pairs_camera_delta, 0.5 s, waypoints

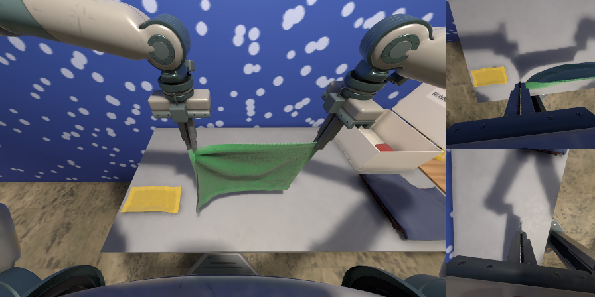R 291 -14 453, 0 66 75, 1 75 -66, 4. L -94 -10 449, 0 66 75, 100 -1 0, 4. Base. Head 0 49. Camera 691, 0 -66 -75

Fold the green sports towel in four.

R: position x=+5 y=+52 z=-1 rotation rx=+0.0 ry=+0.1 rz=+0.0 grip=+2 | L: position x=+1 y=+51 z=+1 rotation rx=+0.0 ry=+0.1 rz=+0.2 grip=-4 | base forward=+0 left=+0 turn_left=+0.0 | head pan=+0.0 tilt=-0.1
